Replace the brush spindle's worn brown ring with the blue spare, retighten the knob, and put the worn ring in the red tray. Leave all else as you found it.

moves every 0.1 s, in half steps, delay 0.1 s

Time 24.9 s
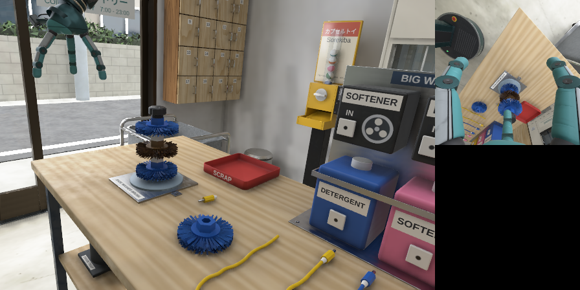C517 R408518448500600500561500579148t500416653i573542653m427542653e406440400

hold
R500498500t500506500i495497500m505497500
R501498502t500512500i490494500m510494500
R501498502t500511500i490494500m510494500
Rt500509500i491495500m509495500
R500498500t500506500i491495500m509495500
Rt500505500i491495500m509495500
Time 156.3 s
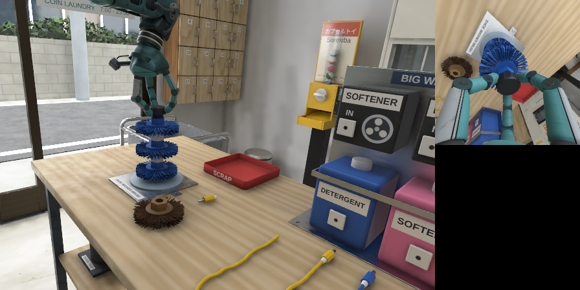C517 R465537443517597516568477569039t500473651i525514652m476514652e436463390

R501498511502616499500
R503500510504616498500
R505500509504616498500
R506498508504618498500
R506500508502618499500
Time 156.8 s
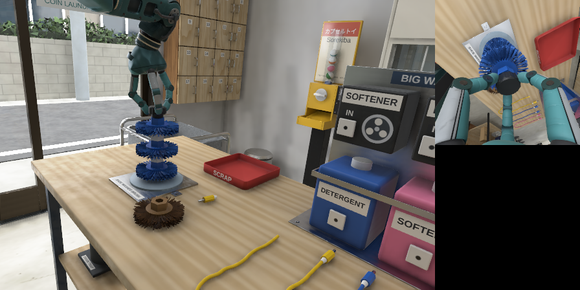C517 R465537443522597492593477472039t500473651i525514652m476514652e436468387

R508500507502618499500
R507498505501616497500
R508498503501616497500
R508500503501614497500
R507498501501598497500
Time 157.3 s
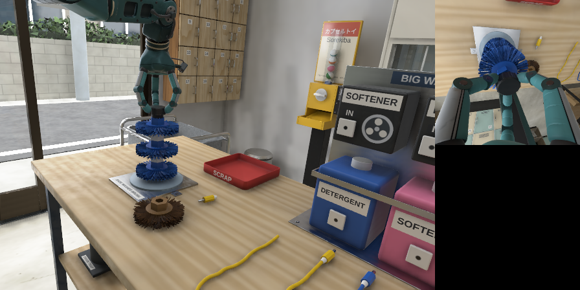C517 R465538444503597477517477404039t500473651i525514652m476514652e434474383

R506498499499578498500
R504500500499546498500
hold
R503498501
hold
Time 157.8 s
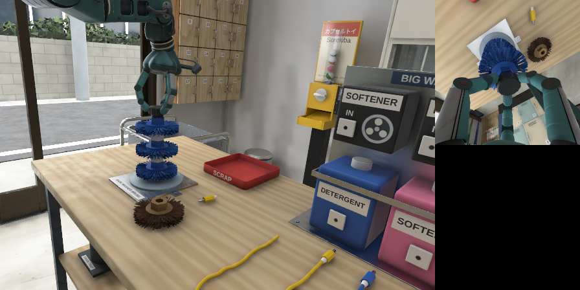C517 R465538444493597478471477407039t500474651i525514652m476514652e432476383

Rt500519492i475485487m524487487
Rt500506498i491495497m509495497
Rt500499500i501500500m500500501
Rt500499500m499500500
R502500499500492500500t500498500i501501500m499501500
R502500499498466501500t500498500i501501500m499501499
R499502498498438501500t500495500i504502500m497502499
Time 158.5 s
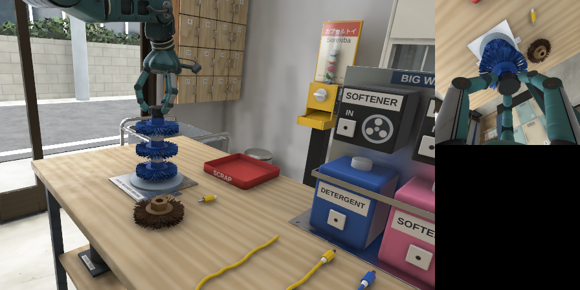C517 R466537444495597478476477406044t500471652i527516653m473516653e432475383

R497500499498412501500t500495500m497502499
R495500498500394500500m497502500
R495500498500386500500
R496502497500384500500m499500501
R499498498500384500500t500499501
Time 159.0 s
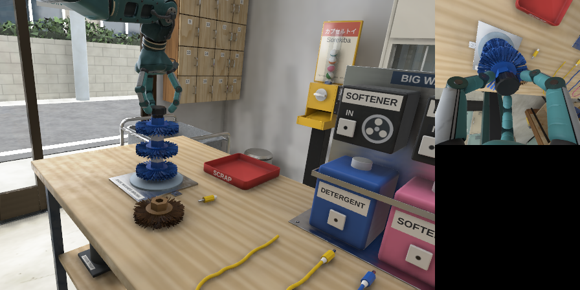C517 R465538444515597481560476424054t500466652i531518653m469518652e434473384

R501500497500384500500
R501500497500384500500
R501500497498384501500
R498500496498384501500
R499498498500386500500
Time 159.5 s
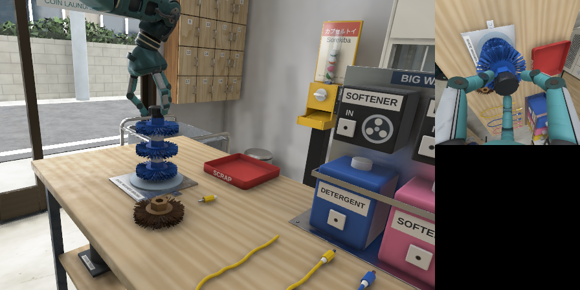C517 R466538444524597505595476518054t500465653i531518653m469518653e436467387

R501498497500384500500
R501498497498384501500
R502500499498384501500
R503500501500384500500
R502500499500384500500
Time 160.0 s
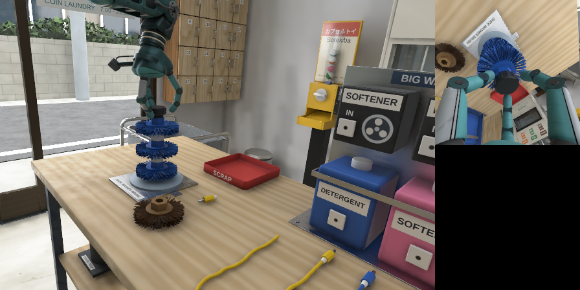C517 R466537444507597523528476593054t500465653i531518653m469518653e436463390

R502500499500386500500
R503500501500384500500
R501502502499384498500
R502500504499384498500
R501500502500384500500
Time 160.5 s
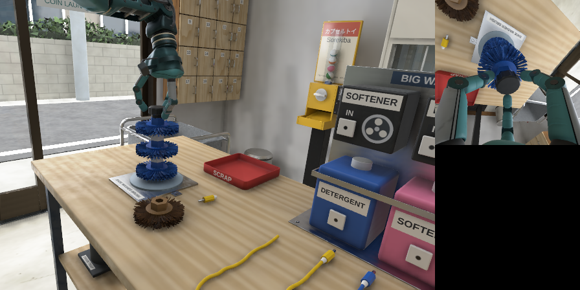C517 R466538444483597517430476568054t500465653i531518653m469518653e433468388

R501500502500384500500
R501500502500388500500
R499500503502402499500
R499500503502422499500
R500500500500456500500
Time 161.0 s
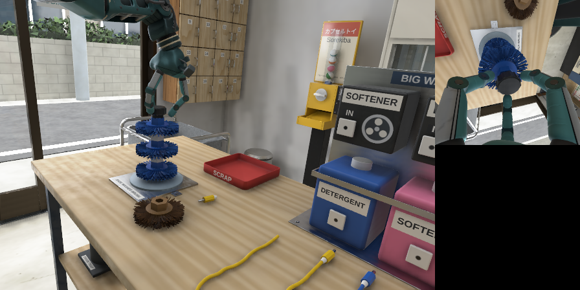C517 R466538444477597495405476478054t500465653i531518653m469518653e432473385

hold
hold
hold
Rt500506500i495497500m505497500
hold
R500500500500502500500t500506500m505497500
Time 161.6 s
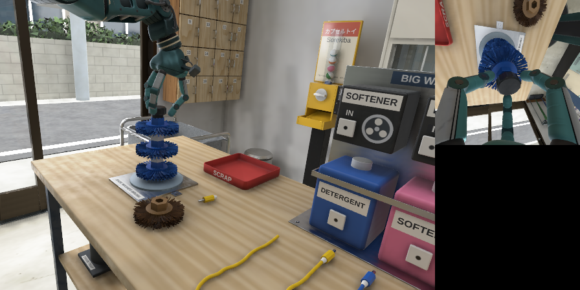C517 R466537444478597492409476466053t500466653i530517653m470517653e432474384

Rt500506500i495497500m505497500
Rt500506500i499500500m505497500
R500500500500506500500t500505498i494496498m506496498
R499500498500528500500t500515493i481489491m519489491
R499500498500556500500t500520490i474485486m525486486
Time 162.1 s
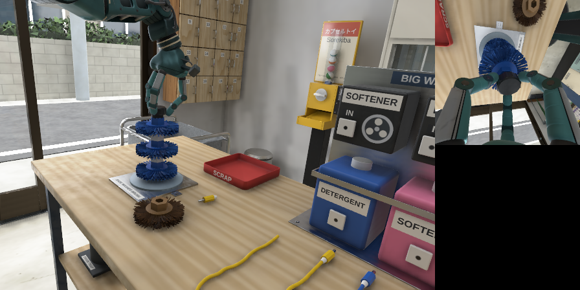C517 R466537444477597492408476469042t500472653i527516653m475515653e432474385

R498500496500582500500i475486487
R496498497500598500500t500520491i474485486m525486486
R496498497500606500500t500522490i471484484m528484484
R497498499500608500500t500525488i469482481m531482481
R496498500500608500500t500526487i467481480m532482479
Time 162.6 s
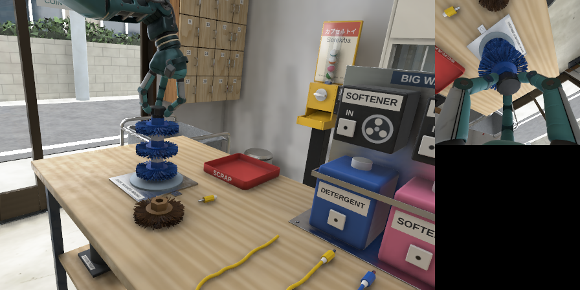C517 R466538443479597511412476541039t500474652i525515652m476514652e432471386

R496498500501608502500m532482480
R495498503501608502500
R496498504501608502500
R496498504501606502500
R496498506501608502500
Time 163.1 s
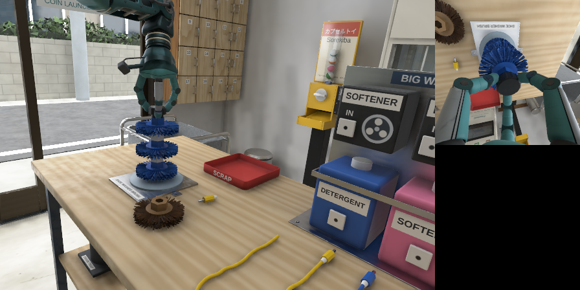C517 R466538443498597523488477597039t500474652i525514652m476514652e434466389

R497498508503608501500
R497498508503608501500
R500498509503608501500
R500498509504608500500
R503498510504608500500
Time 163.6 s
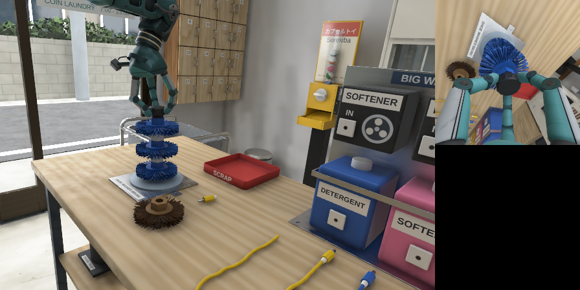C517 R465538443519597514575477562038t500474652i525514652m476514652e436463390

R503498510504610500500
R505498509502610499500
R506498508502608499500
R506498508504608498500t500523489i471483483m530484482
R507498505504606498500t500525487i468482480m533482479
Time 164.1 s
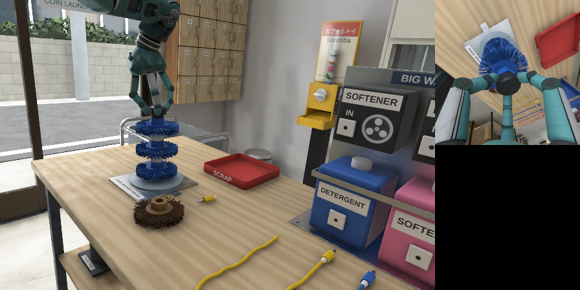C517 R465538443522597491592476469038t500474652i525514652m476514652e436468387

R507498505502594499500m533482479
R506498504501574497500m533482479
R505498502501544497500t500525488i468482481m533482479
hold
hold
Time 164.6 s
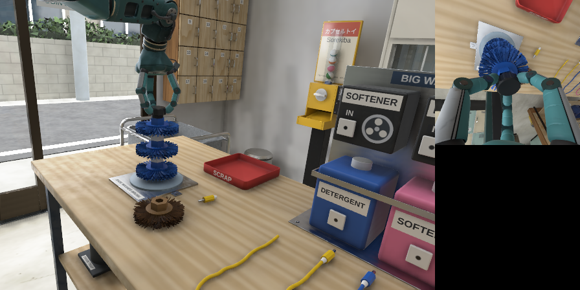C517 R465538444511597479547477415038t500474651i525514652m476514652e434473384

hold
R504500500499516498500
R505500502499530498500
R505500502499536498500
R504500500501536497500
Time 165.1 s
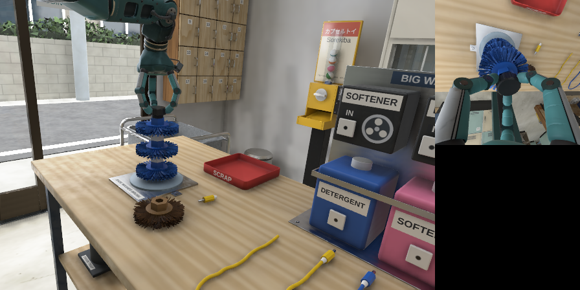C517 R465538444508597478538476410038t500474652i525514652m476514652e434473384

R504500500501524497500
hold
hold
Rt500519492i475486487m526486486
Rt500507498i491495497m510495497
R503500501500506500500t500499500i501500500m500500501
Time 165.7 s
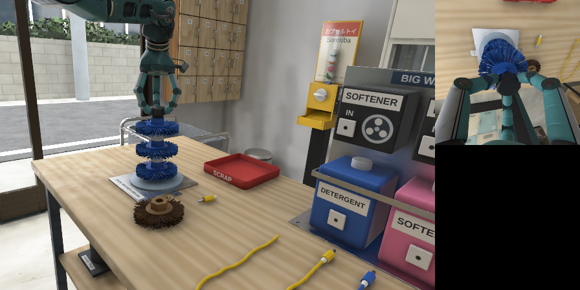C517 R465538444506597478523477406039t500474652i525514652m476514652e433474383

Rt500499500m499500500
R502502499t500498499i502501500m499500499
R502498499i502501500m499500499
R500478500t500495500i505503500m496502499
R500458496t500492500i505503500m494503499
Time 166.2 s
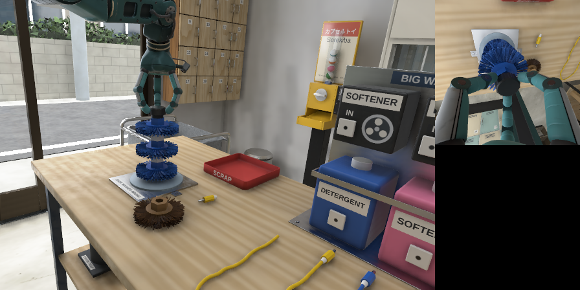C517 R466538444505597478521477405045t500470652i527515652m472516653e434474383

R505450470503512501500t500492501
R514454439507528501500t500496500m497501500
R519474414512540501500i501501500
R523498399514546502500
R523516394513548500500
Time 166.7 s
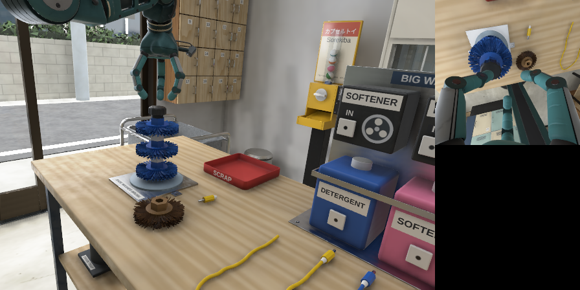C517 R468527433501598483504483402058t500463652i532518652m467519652e432484373

R523524399513548498500
R520540407512546496500
R517556415510542497500
R514572430507534496500
R510584445506526495500
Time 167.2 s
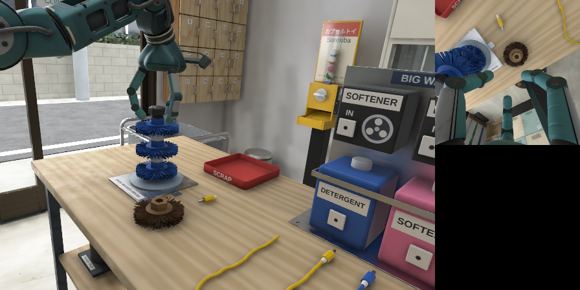C517 R474536407498600496461496408058t500463652i532518652m467519652e425500349

R506592463505516497500
R504594478502510499500
R503584492
R501570497
R500550500501500497500
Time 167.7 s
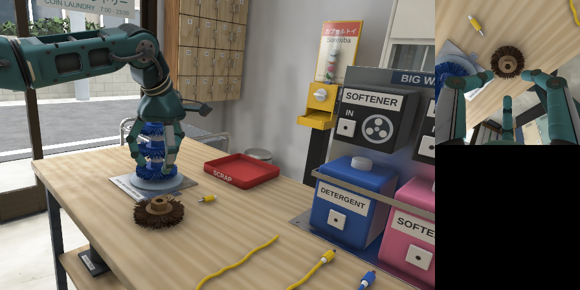C517 R476559398499600500448499415058t500463652i532518652m467519652e417504340

R500532500
R498516501
R500504500
hold
hold
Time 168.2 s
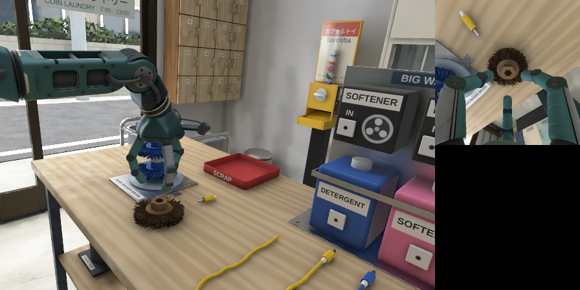C517 R476568398500600500448500415058t500463652i532518652m467519652e417505340

R500520500t500501500i498499500m502499500
R500542500500498500500t500504500i496498500m504498500
R501550502
R501546502i497498500m504498500
R500538500i497498499m503498499
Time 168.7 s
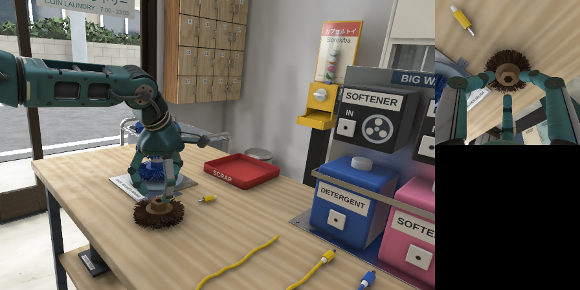C517 R476576398500600500449500414051t500466652i529517652m470517652e418504340

R499528498t500510497i486492495m514492495
R500514500t500500501i499499500m501499500
R500504500t500508498i490494497m510494497
Rt500496502i507504503m494504503
hold
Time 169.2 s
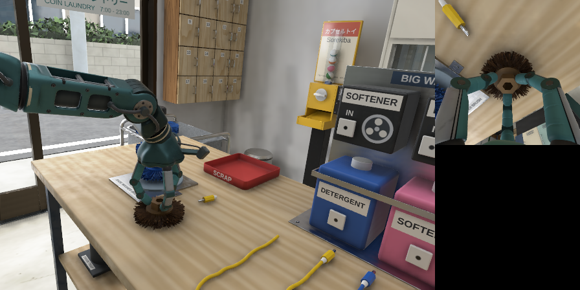C517 R476581398500600500449500414035t500472651i521512650m479512650e419504342

Rt500499502i504502502m496503502
Rt500504501i501501501
Rt500505500
Rt500506500
Rt500506500
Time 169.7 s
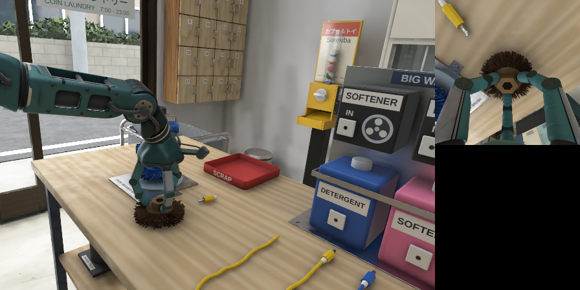C517 R476581398500600500449500414041t500473653i526515653m474515652e419504341

Rt500505500
Rt500506500
Rt500506500
Rt500506500
Rt500506500
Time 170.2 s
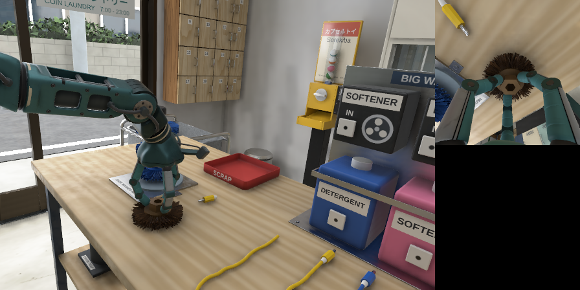C517 R476581398500600500449500414035t500482653i526515653m474515652e419504341

Rt500506500
Rt500506500
Rt500505497i493496497m506497498
Rt500511493i483490492m517490493
Rt500517488i474485486m527485486
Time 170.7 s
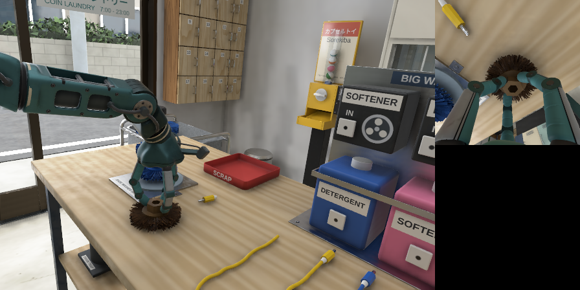C517 R476581398500600500449500414030t500488653i525514652m474515652e419504341

R500500500t500518488i473485485m528484484
R500496500t500517490i474485486m528484485
R500478500i474486486
R501454502t500513493i478488489m527485486
R505426509t500511494i479489489m528484485
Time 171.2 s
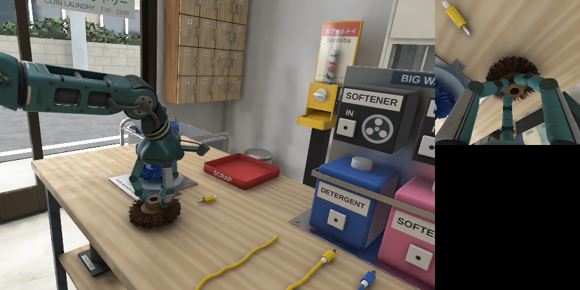C517 R476578398500600500449500414022t500494649i519511650m474515652e419504341

R511408517i479490489
R520406530500498500500i479490489
R527412545498496501500i479491489
R533418557t499511494i478491489
R536422562500496500500t499510494i478492489m529484484
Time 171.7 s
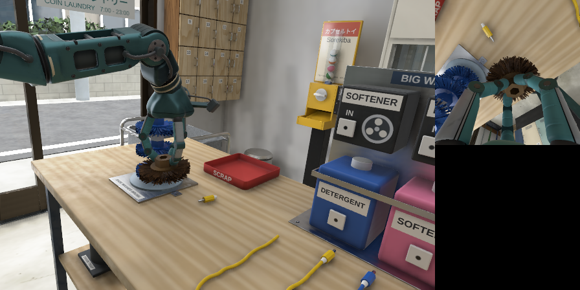C517 R481554406500600500450500413022t500494649i519511650m474515652e422502345

R538424561t499510494i478492489m529484484
R538424561501496502500t499510494i478492489m529484484
R536424562t499510494i478493489m529484484
R537422564500496500500t499510494i477493489m529484484
R539424563t499510494i477494489
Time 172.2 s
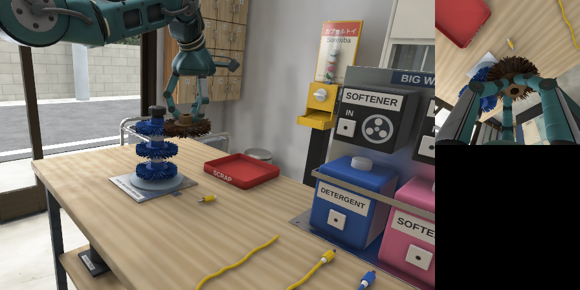C517 R491534423500600500453500412022t500494649i519511651m474515652e436491360

R539424563500496500500t499510494i477494488
R536426562t499509494i477494488m529484483
R534428559502496499500t498509495i477494489m529484483
R530436550t498509495i477495489m529484483
R525448541t498509495i477495489m529484483
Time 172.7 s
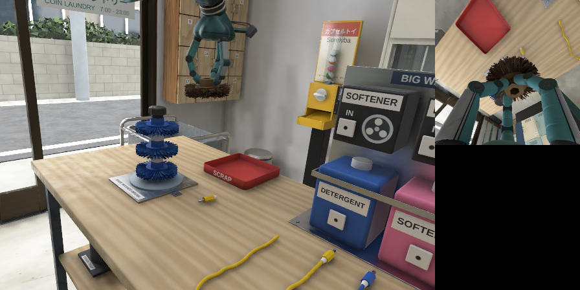C517 R501514440500600500456500410022t500494649i519511650m474515652e448471376

R519462529500498500500t498509495i477495489m529484483
R512474519t498508495i477495489m529484483
R505488511t498508495i477496489m530483483
R502496504t498508496i477496490m530483483
Rt498508496i477496490m530483483
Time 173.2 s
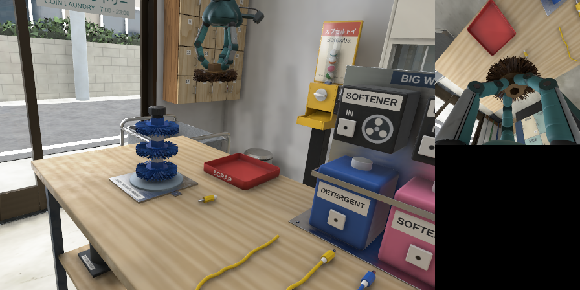C517 R504507446499600500457500410022t500494649i519511650m474515652e453457382

Rt498508496i477496490
Rt498508496i477497490 B501500500
Rt498507496i477497490 B509500500
Rt498507496i477497490m530483482 B524500500
Rt498507496i477498490m530483482 B539500498
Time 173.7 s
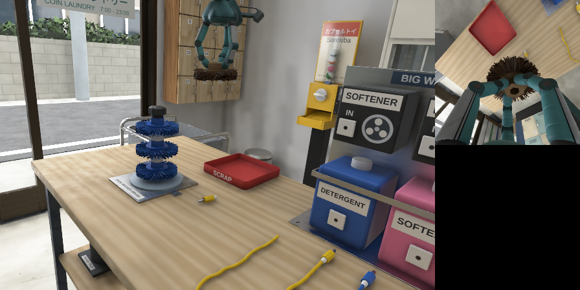C517 R505506448500600500457500410023t500493650i519511651m474515652e453457383

Rt498507496i477498490 B548500496
Rt498507496i477498490 B549499495
Rt498507496i477498490 B542499496
Rt498507496i477499490 B529499499
Rt498506497i477499490 B512500501
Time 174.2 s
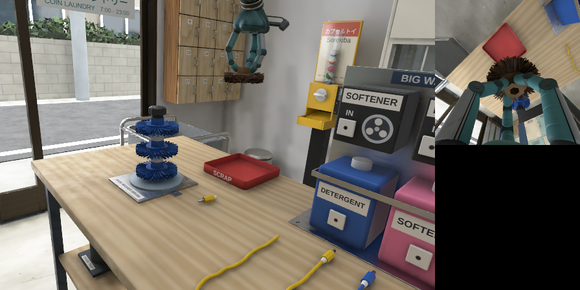C517 R526508465499600499456499410023t500493650i519511651m474515652e471457398

Rt498506497i477499490
Rt498506497i477499490
R492492493501500497500t498506496i477500490
Rt498506496i477500490m530483481
Rt498506496i477500490
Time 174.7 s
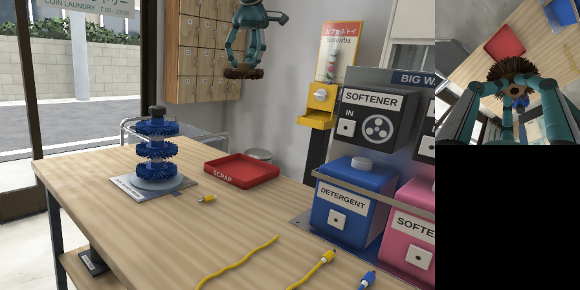C517 R524505463501600500456501410023t500493650i519511651m474515652e473457400

Rt498506497i477500490
Rt498506497i477499490
Rt498506497i476499490
Rt498507497i476499490
Rt498507497i476499490
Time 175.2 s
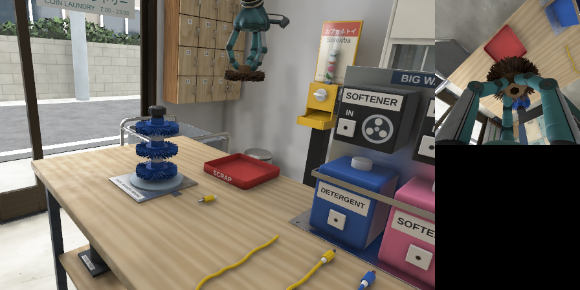C517 R525506464500600500457500410023t500493650i520512651m475514651e473457400

R504508503t498507497i476499490
R504518503t498506496i476499490e500514500
R500524500t498507496i476499490e500526500
R496530497t498506496i477499490e500534500
R497536499t498506497i477499490e500536500
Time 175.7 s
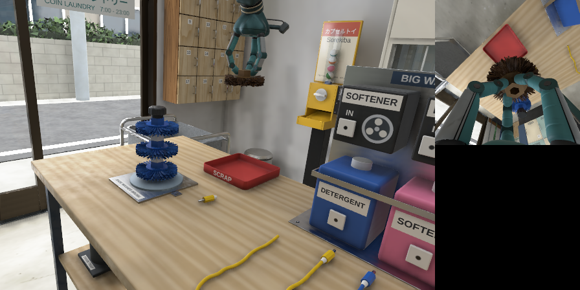C517 R525511465500600500457500410023t500493650i520511651m475514651e473460400

R500548500t498506497i477499490e500540500
R501548502t498506497i477499490e500542500
R502544499t498506496i477499490e500544500
R500540500t498506496i477499490e500542500
R499540498t498506497i477499490e500540500
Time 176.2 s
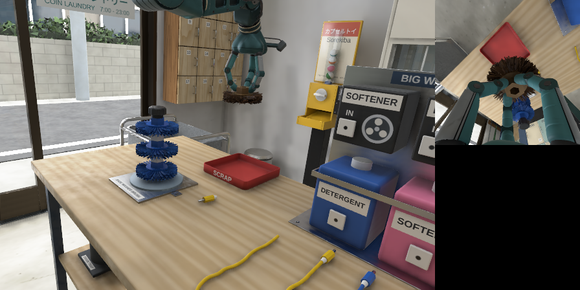C517 R525522465500600500457500410023t500493650i520512651m475514651e473471400

R499536498t498506497i476499490e500538500
R500538500t498506497i476499490e500538500
R500538500t498506497i476499490e500540500
R500540500t498506497i476499490e500540500
R500540500t498506497i476499490e500540500
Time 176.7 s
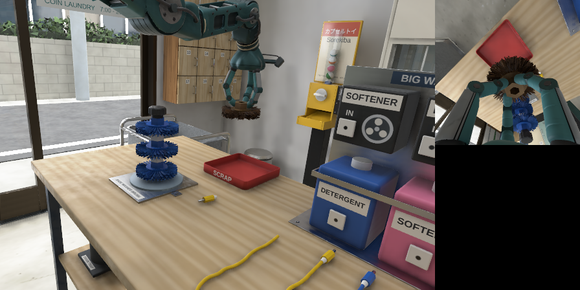C517 R525534464500600500457500410023t500493650i520512651m475514651e473482400

R500538500t498507497i476499490e500540500
R500538500t498507497i476499490e500540500
R500540500t498506497i476499490e500540500
R500538500t498506496i476499490e500540500
R500540500t498507496i476499490e500542500
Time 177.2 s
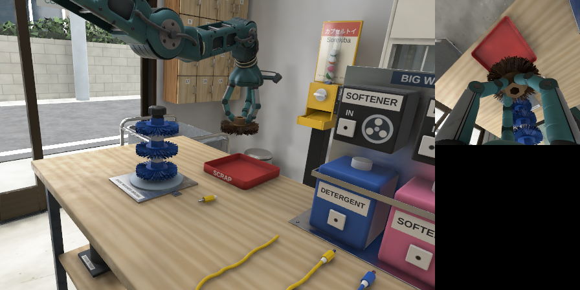C517 R525545465500600500457500410023t500493650i520512651m475514651e473493400

R500542500t498506497i476499490e500542500
R499542498t498506497i476499490e500542500
R500538500t498506497i476499490e500540500
R500540500t498507497i476499490e500542500
R500542500t498507497i476499490e500542500
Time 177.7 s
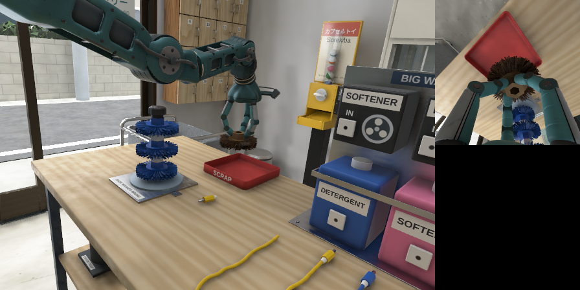C517 R525556465500600500457500410023t500493650i520512651m475514651e473505400

R500540500t498507497i476499490e500542500
R500536500t498507496i476499490e500542500
R500526500t498507496i476499490e501538502
R500516500t498507496i476499490e500524500
R500506500t498506496i476499490
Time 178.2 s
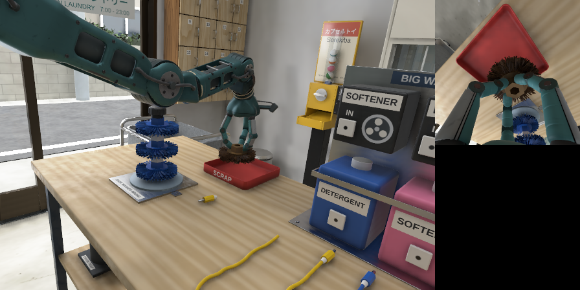C517 R525566465500600500457500410023t500493650i520512651m475514651e473516400

Rt498506496i476499490
Rt498506496i476499490
Rt498506497i476499490
Rt498506497i476499490
R500502500t498506497i476499490
R504512504502500499500t498507497i476499490
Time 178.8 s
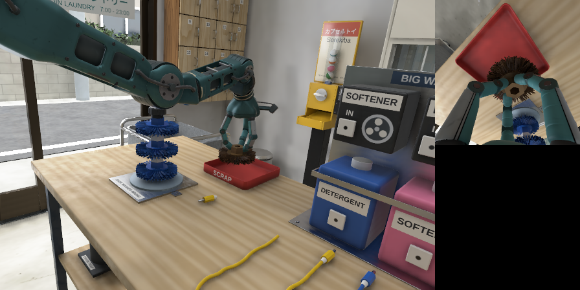C517 R525566465500600500457500410023t500493650i520512651m475514651e473517400

R511526512505500497500t498507497i476499490
R510538511505500497500t498507497i476499490
R505544506t498507496i476499490
R501542502t498507496i476499490
R500532500t498507496i476499490
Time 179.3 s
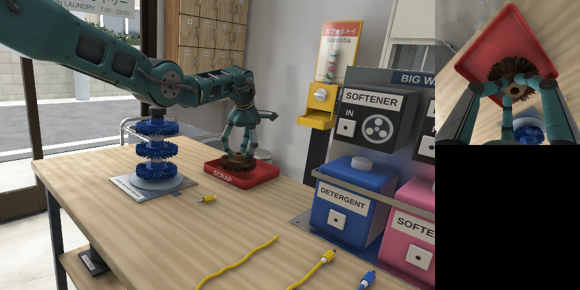C517 R527574467501600503457503410023t500493650i520512651m475514651e473516401

R500524500t498506496i476499490
R500518500t498506496i476499490
R500510500t498506496i476499490
Rt498507497i476499490
Rt498507497i476499490
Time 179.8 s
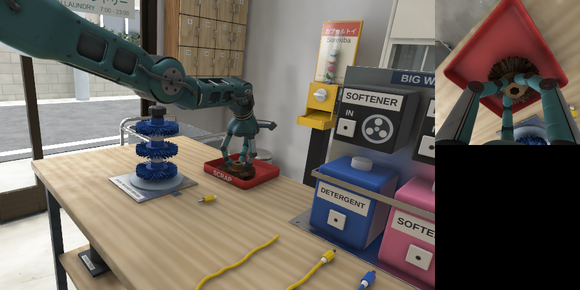C517 R527580467502600503457503410023t500493650i520512651m475514651e474514401

Rt498507496i476499490
Rt498506497i480498492m526485486
Rt499502498i492499497m511493495
Rt500499500i500500501m500500501
R500502500500498500500t500499500i501500500m499500500
Rt500498500i501501500m499501500
Rt500498500i501501499m499501499
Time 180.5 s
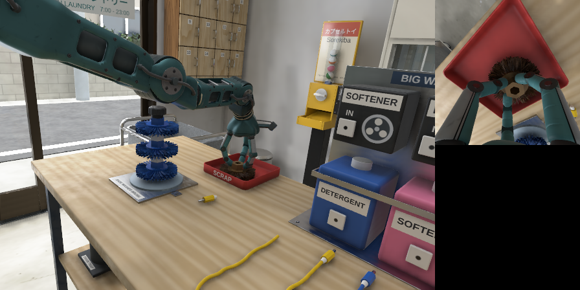C517 R527580467501600503457503410026t500491650i522513652m474515652e474514401

R500500500t500495501i503502500m497502500
R500482500t500482501i510506500m490506500
R500456500500502500500t500474502i515509501m485508501
R495430494t500473501i517510501m483510501
R487412487t500480501i514508501m487508501
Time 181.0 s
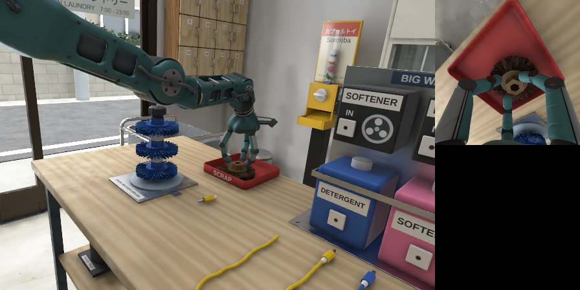C517 R527576467501600503457503410051t500475652i531518652m465520652e473515401

R474414471500500500500i507504500m493504500
R459426456t500495500i501501500m499501500
R453444448t500498500i498499500m502499500
R457456450i497498500m503498500
R468470463m504498500
